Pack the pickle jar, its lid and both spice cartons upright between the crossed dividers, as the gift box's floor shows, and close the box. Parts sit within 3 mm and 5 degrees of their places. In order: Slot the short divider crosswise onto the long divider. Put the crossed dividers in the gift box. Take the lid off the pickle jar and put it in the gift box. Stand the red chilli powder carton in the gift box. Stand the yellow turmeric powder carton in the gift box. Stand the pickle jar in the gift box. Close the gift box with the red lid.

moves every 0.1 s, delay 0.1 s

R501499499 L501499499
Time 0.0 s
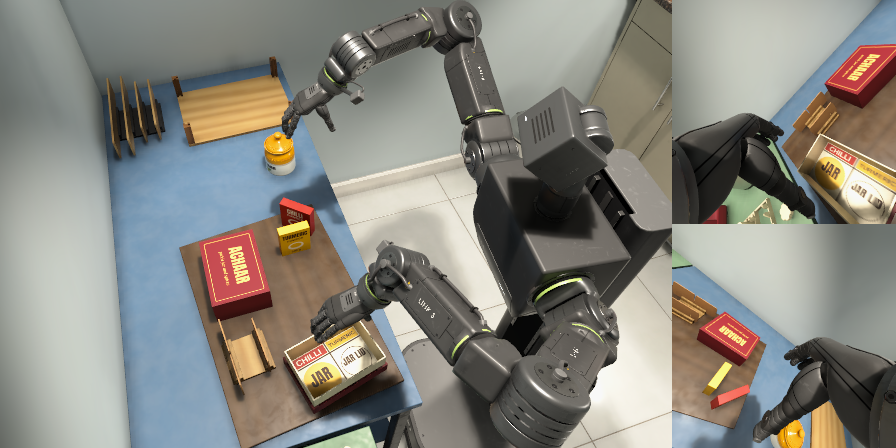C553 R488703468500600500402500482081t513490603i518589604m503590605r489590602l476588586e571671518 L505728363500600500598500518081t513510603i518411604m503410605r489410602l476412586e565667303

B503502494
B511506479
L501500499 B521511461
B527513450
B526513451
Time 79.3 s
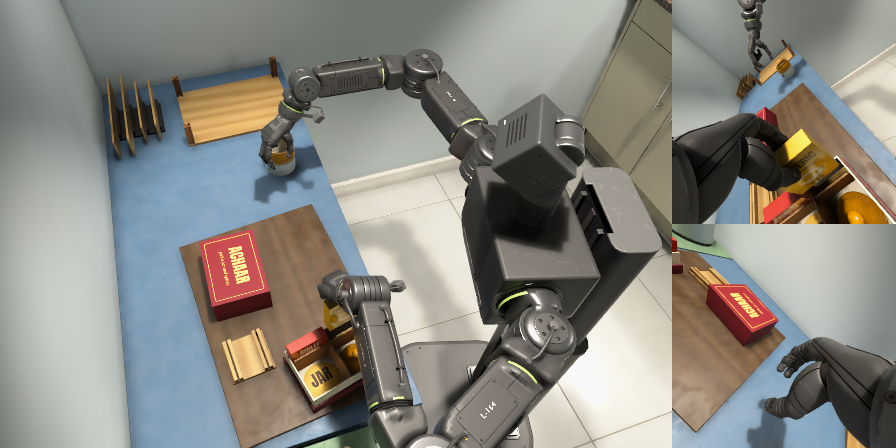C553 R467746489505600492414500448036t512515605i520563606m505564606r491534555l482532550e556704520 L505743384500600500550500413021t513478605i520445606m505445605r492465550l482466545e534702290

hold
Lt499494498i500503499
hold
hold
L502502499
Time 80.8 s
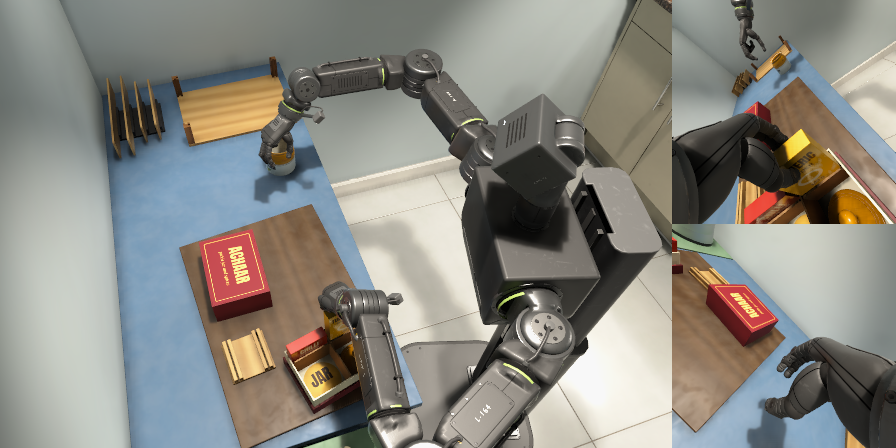C553 R467746489505600492414500448036t512515605i520563606m505564606r491534555l482532550e556704520 L505755384500600500550500413021t513478604i520445606m505445605r492465550l482466545e534708290

L501502499
hold
hold
hold
L501504500501499501500
L501511500
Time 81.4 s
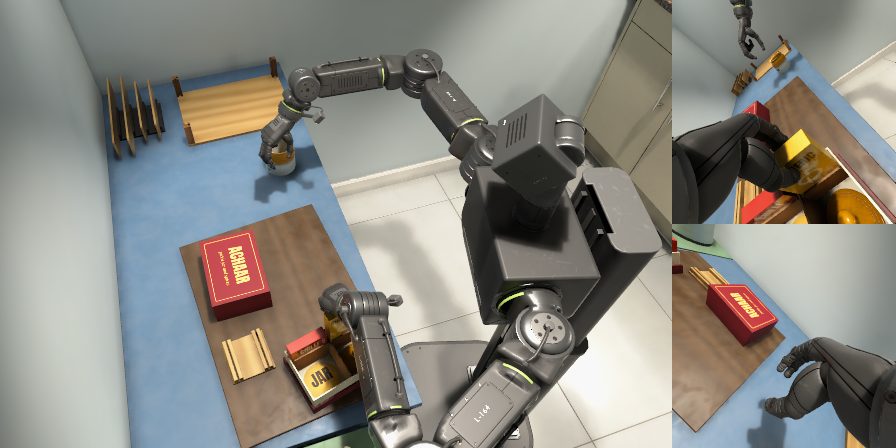C553 R467746489505600492414500448036t512515605i520563606m505564606r491534555l482532550e556704520 L505756384500600500550500414021t513478604i520445606m505445605r492465550l482466545e534709290

L501520500501499501500
L502526499500498501500
L502527499500498502500e500513500
L502525499e500511500
L501518500
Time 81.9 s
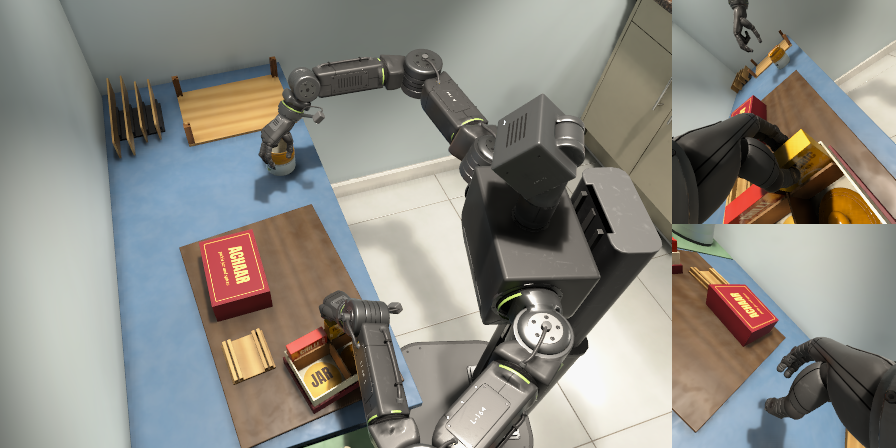C553 R467746489505600492414500448036t512515605i520563606m505564606r491534555l482532550e556704520 L505766384498600501552502415021t513478604i520445606m505445605r492465550l482466545e534714290

L501512500t502494499
hold
L501502499
hold
hold
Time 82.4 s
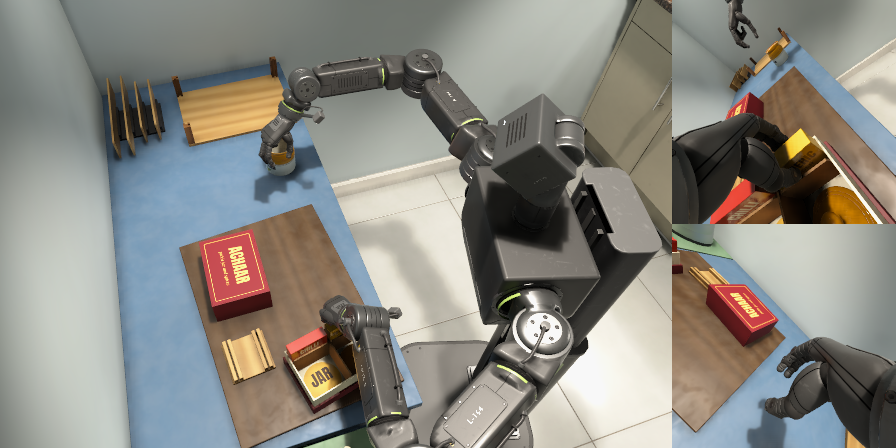C553 R467746489505600492414500448036t512515605i520563606m505564606r491534555l482532550e556704520 L505769384498600501552502415021t514478605i520445606m505445605r492465550l482466545e534716290

hold
Lt500497500i500502500m500501500
Lt499500500i500501500m500500501
Lt500501500i500499500m500499500
Lt500502500i500498500m500498500
Lt500502500i500497500m500497500
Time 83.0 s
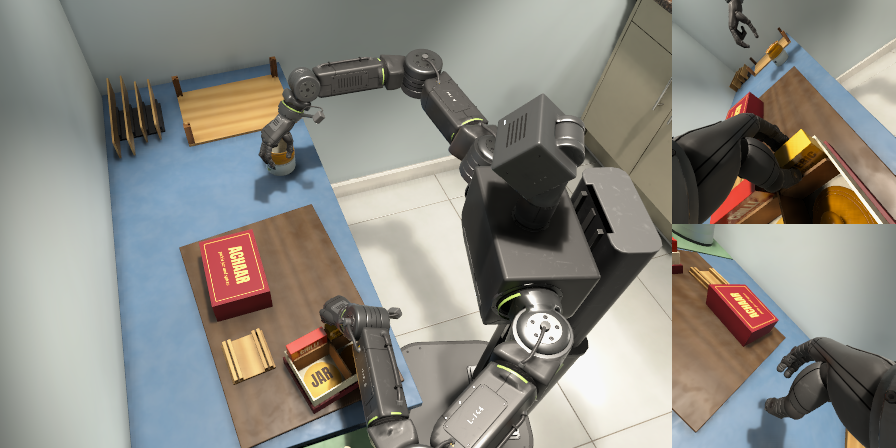C553 R467746489505600492414500448036t512515605i520563606m505564606r491534555l482532550e556704520 L505769384498600501552502415024t514480605i520443606m505443606r492465550l482466545e534716290

Lt500503500i500497500m500497500
Lt500505500i500493500m500494500r500500502l500500501
Lt500504500l500501502
Lt499502500i499496500r500500503l500501503
Ll500501503
hold
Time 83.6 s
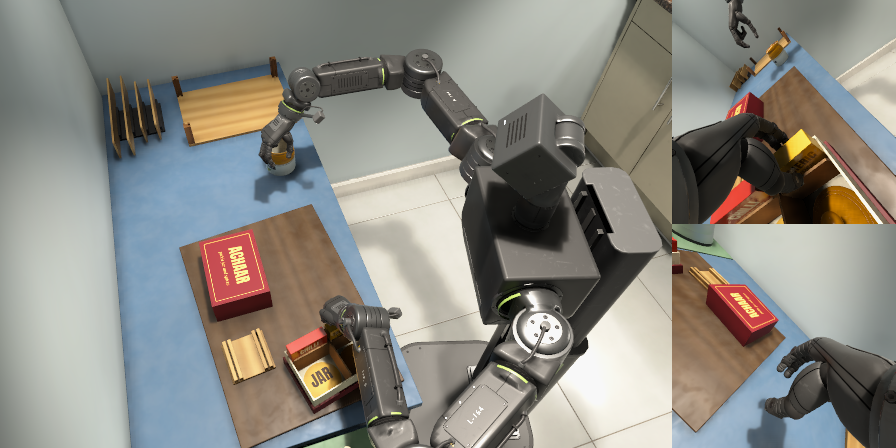C553 R467746489505600492414500448036t512515605i520563606m505564606r491534555l482532550e556704520 L505769384498600501552502415035t513485605i520436606m505437606r492465553l482467548e534716290

Lr500500501
L501495499r500500501l501500501
L501486499
L501474499r500501501
L502464499
L502465500
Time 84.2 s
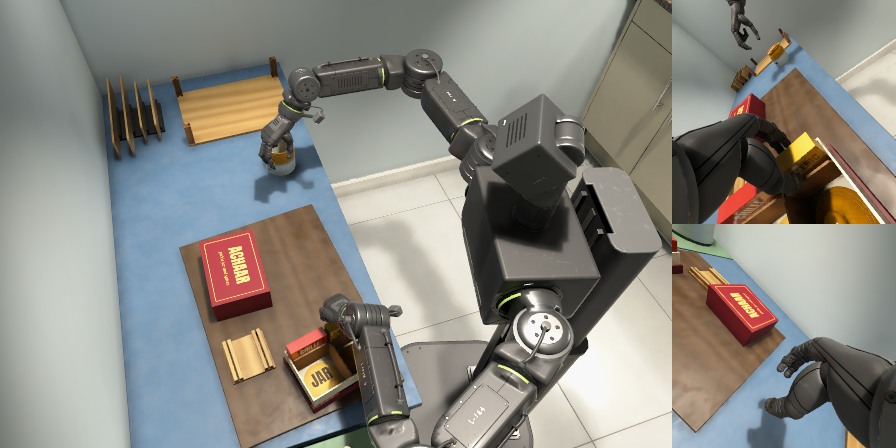C553 R467746489505600492414500448036t512515605i520563606m505564606r491534555l482532550e556704520 L505764384498600501552502415035t513485605i520436606m505437606r492465554l483467550e534712290

L501477499r500501501
L501489499
L501497499
hold
hold
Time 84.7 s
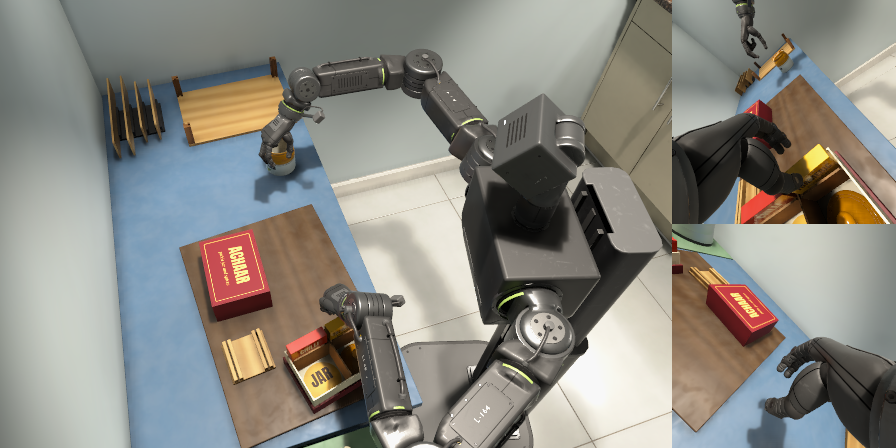C553 R467746489505600492414500448036t512515605i520563606m505564606r491534555l482532550e556704520 L505756384498600501552502415035t513485605i520436606m505437606r492467556l483467550e534709290

hold
hold
L500500500
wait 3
Ri500501500
Rt500495501i500508500m500503500r500500501
Rt500480500i500524497m500516499r500501513l500500504
Rt500466493i499536490m499530495r497521536l499506524
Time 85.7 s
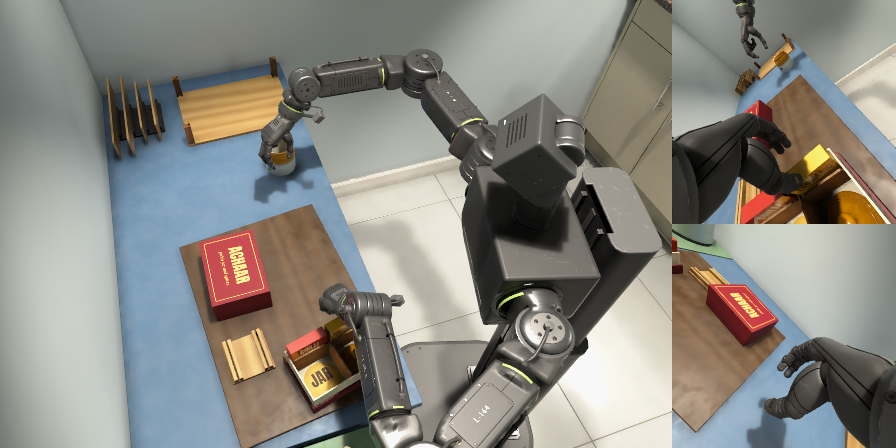C553 R467746489505600492414500448048t512509606i520572606m505568606r492533558l482532551e556704520 L505756384498600501552502415035t513485605i520436606m505437606r492467556l483467550e534710290

Rt499462486i498534488m498537490r497556538l495534537
Rt499472485i498524488m498531487r498570521l490565521
Rt501485489i499513491r499554501l491564500
Rt501494494m500509494r502525493l496541485
Rt501498497m500504497r501513493l501516487
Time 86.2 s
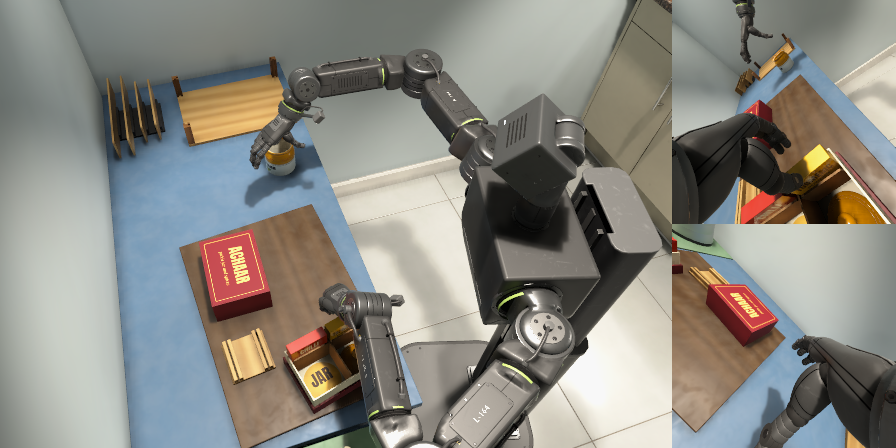C553 R467746489505600492414500448081t512470590i518609590m503609592r489603592l473599577e556704520 L505756384498600501552502415035t513485605i520436606m505437606r492467556l483467550e534710290

R501500500t500502501i500498502m500497502r501501501l504498502 L501499498
R501501506t500508506i500492507m500491507r500493507l503494506 L499497491501498500500
R501504515501500501500t500511509i500489509m500488509r500489509l502492508 L497494482501496499500
R500509531502500501500t500510508i500489508m500490507r500495504l501496504 L493490465501492499500
R499513545503500502500t500507505i500495504m500495504r500496502l500497502 L490485451501489498500
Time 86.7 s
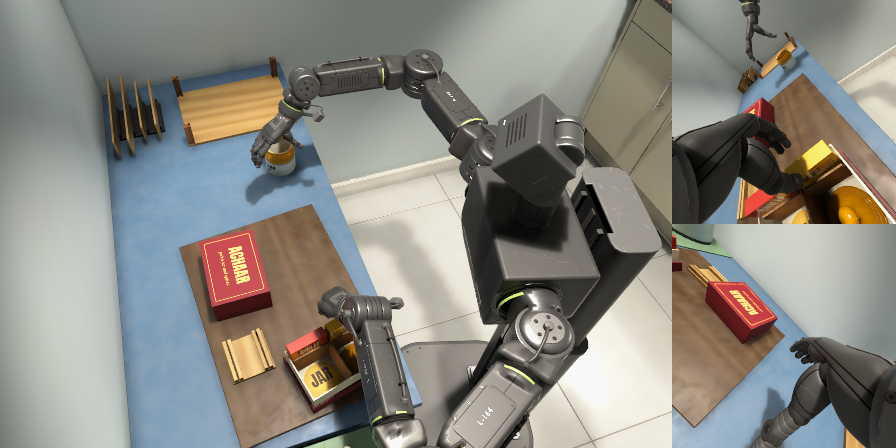C553 R466747493504600493415500448081t513479597i518599598m504599600r490599598l476595580e557705521 L504755379498600502556502417035t513485605i520436606m505437606r492467556l483467550e538709286

R498517557504501502500t500501501i500499500m500499500e500504500 L487481438502486498500e548492466
R497519562504501503500t500497497i500497501m500498500e496504499 L486480432502484497500
R497519563504501503500t500497498i500498501m500499501e492503497 L486479430502484497500
R497518559504501502500t500502501i500500501m500501500 L485479429501484497500
R498514548504501502500i500501500m500501500 L485479429501484497500
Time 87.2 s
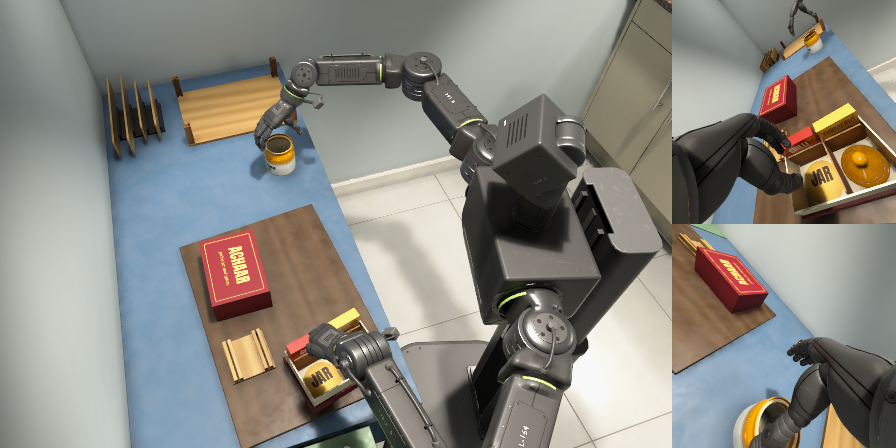C553 R465755518501600497414499449081t512480598i518596600m504597601r490597598l476594581e556707520 L498747352501600505572502431035t513485605i520436606m505437606r492467556l483467550e558707273

R499510534t500501500i500499500m500499500 L485479429501484497500
R500505519t500501500i500498501 L485480431502484497500
R501502508t500501500i500499500 L487480435501485498500
L489484447501488498500
L492488462500491499500
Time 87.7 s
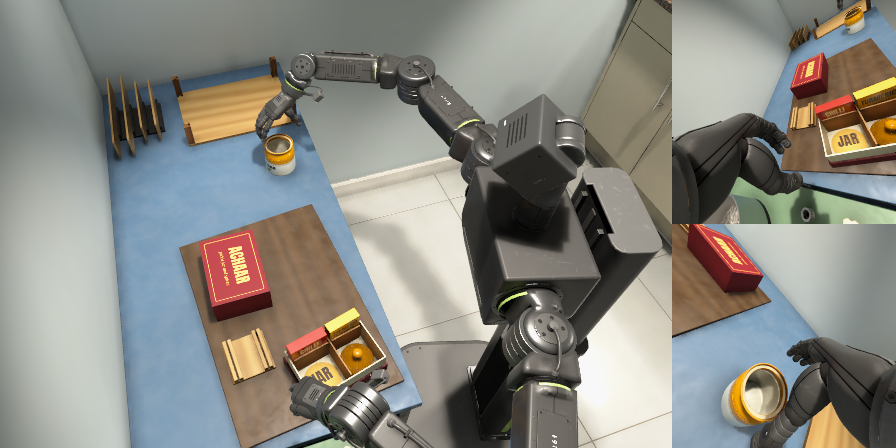C553 R464758527500600500414500449081t512483599i518595600m504596601r490597598l476594581e553708519 L492739325504600508585501448035t513485605i520436606m505437606r492467556l483467550e572707269

L496494478
hold
hold
hold
hold
R501505500
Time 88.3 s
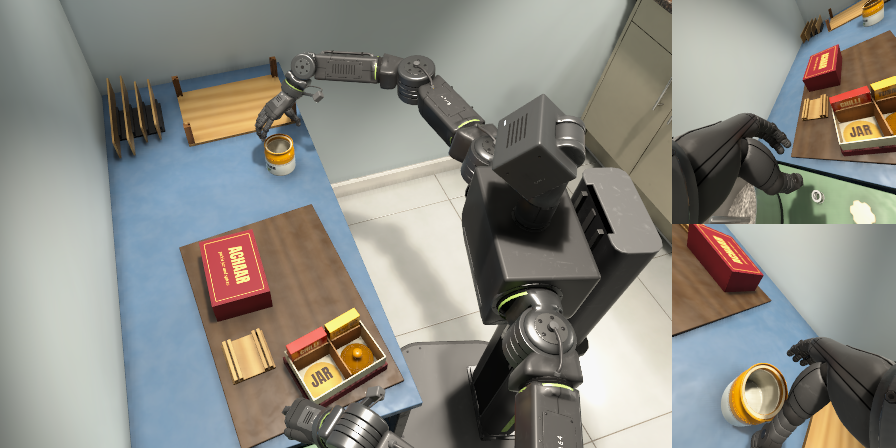C553 R464758527500600500414500449081t512483599i518595600m504596601r490597598l476594581e553708519 L491737320504600508588500452035t513485605i520436606m505437606r492467556l483467550e573707269

R501511500
R501519500
R501525500
R501526500
R501524500
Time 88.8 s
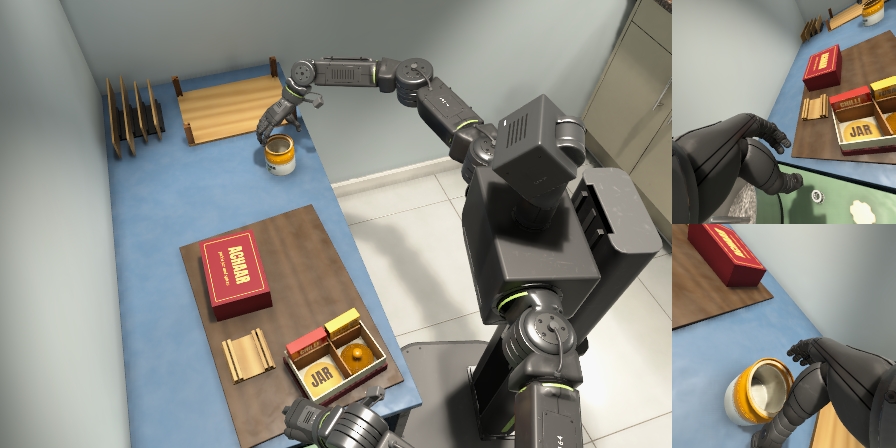C553 R464765527500600500414500449081t512483599i518595600m504596601r490597598l476594581e552711519 L491737320504600508588500452035t513485605i520436606m505437606r492467556l483467550e573707269

R501519500
R501514500
R501508499
hold
Ri500499501
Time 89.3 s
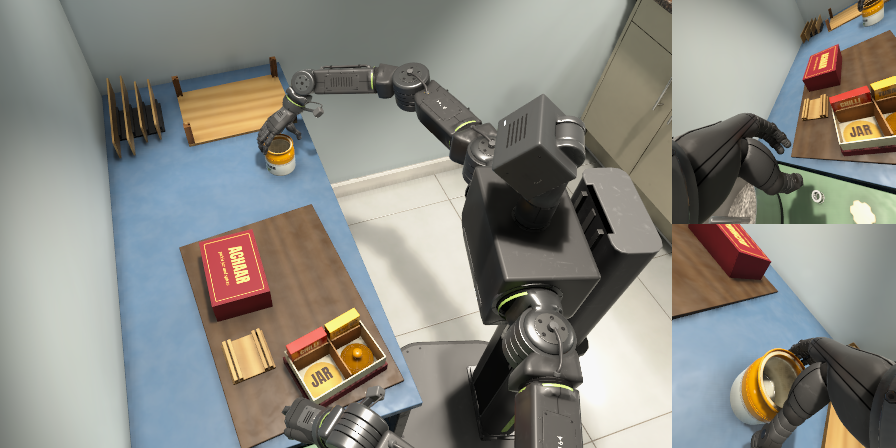C553 R464771527500600500414500449081t513483599i518596600m504596601r490597598l476594581e552713518 L491737320504600508588500452035t513485605i520436606m505437606r492467556l483467550e573707269

R502500500
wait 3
L501499500
hold
Ri500497501
hold
hold
Ri500498501
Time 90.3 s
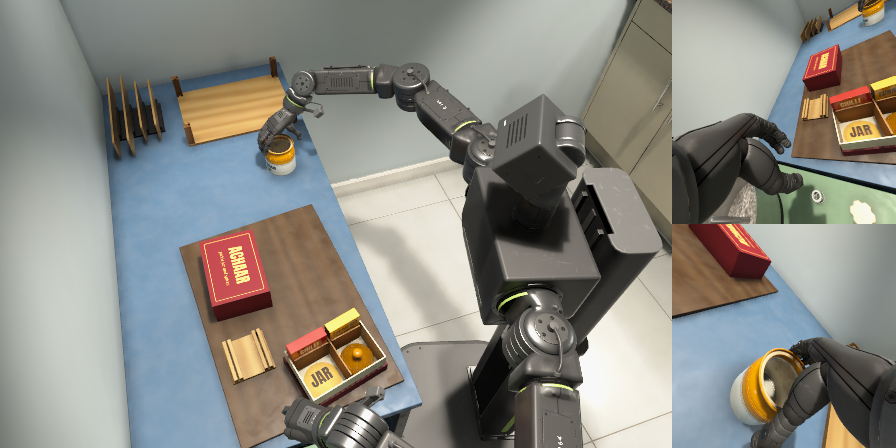C553 R464771527500600500414500449081t513483599i518595600m504596601r490597598l476594581e552713519 L491737320504600508588500452035t513485605i520436606m505437606r492467556l483467550e573707269

hold
hold
hold
Ri499500501
hold
Rt500504503i500501500m500496503r500495503l500495504
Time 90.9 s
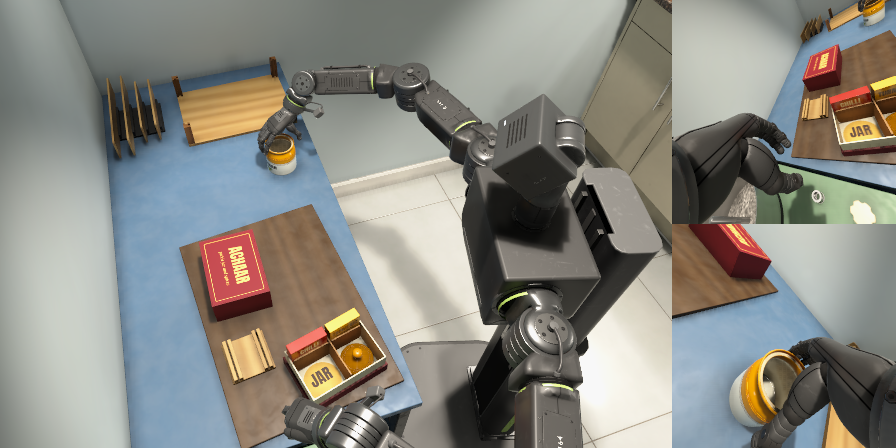C553 R464771527500600500414500449081t512483599i517596601m504596601r490597598l476594581e552713519 L491737320504600508588500452035t513485605i520436606m505437606r492467556l483467550e573707269

Ri500500499
Rm500496502r500495503l500495504
Rt500507503m500495502r500494502l500496503
R501499500t500507502m500495501r500494501
Rt500506502r500495500l501497502
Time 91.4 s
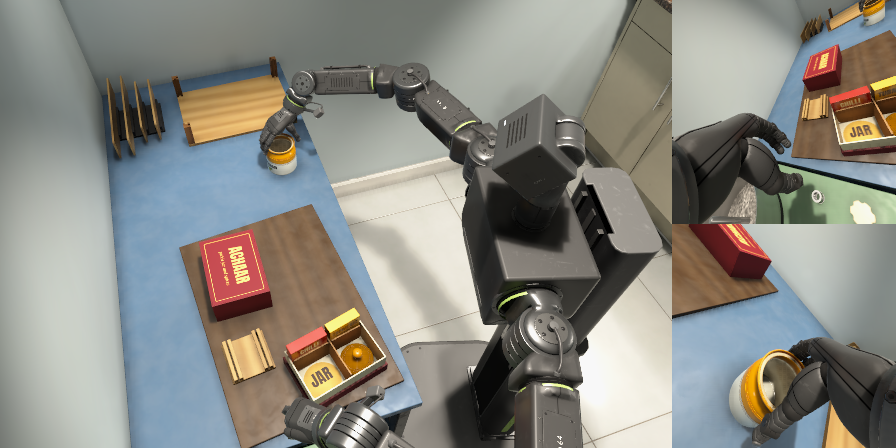C553 R464772528500600500414500449081t512491604i517596600m504589605r490587602l476587586e552713519 L491737320504600508588500452035t513485605i520436606m505437606r492467556l483467550e573707269

Rm500499501r500495500l501497502
Ri500501500r500495500l500496502
Rt500497499r500495500
Rt500504501i500497501m500496500r500503500l500502499
Rt500513502i500493502m500494500
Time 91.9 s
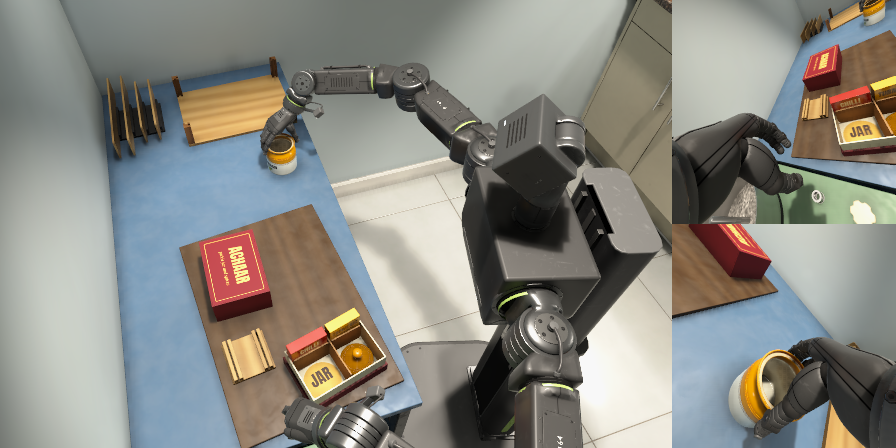C553 R464772528500600500414500449081t513492604i517597600m504589606r490583602l476583588e552713518 L491737320504600508588500452035t513485605i520436606m505437606r492467556l483467550e573707269

Rt501523503i500487504m500490500r500501500l500501500
Rt500514502i500492503m500492500r500498501
Rt500507501i500496502m500491500
Rt500508501i500495502r500498500
Rt500510502r500499500
Rt499512502m501493501
Rt499515503i500494503m501491501r500499500l500499501
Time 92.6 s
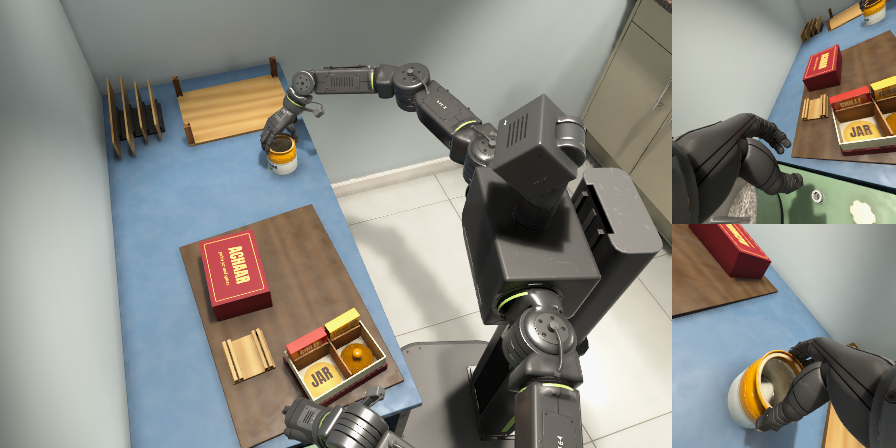C553 R464771528500600500414500449080t513496605i518590602m503586605r490584602l476584588e552713519 L491737320504600508588500452035t513485605i520436606m505437606r492467556l483467550e573707269

hold
R501497499
R501492499
R501478500
R501462500t501518502i499492502r500498500
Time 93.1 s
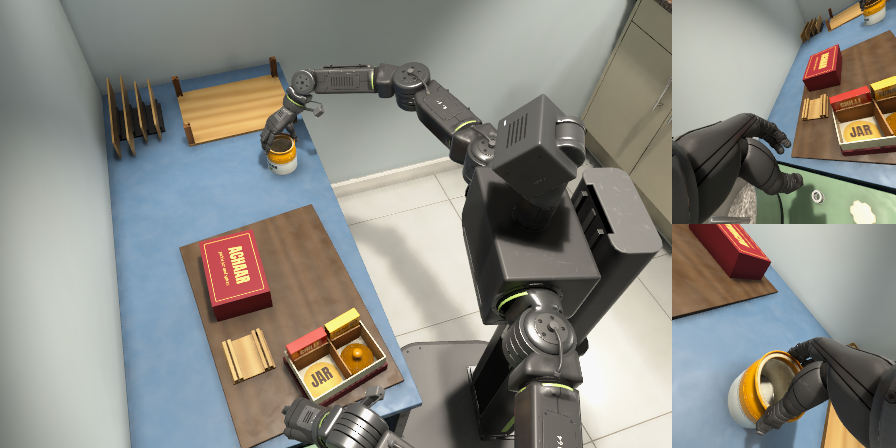C553 R464769528500600500414500449081t512495605i518592603m503586605r490584602l476582589e552712519 L491737320504600508588500452035t513485605i520436606m505437606r492467556l483467550e573707269

R501445499e502481501
R502433497t501520502i499491502m501490500e502478501
R503433489t499519502r500497500e505477501
R505442479
R509460462
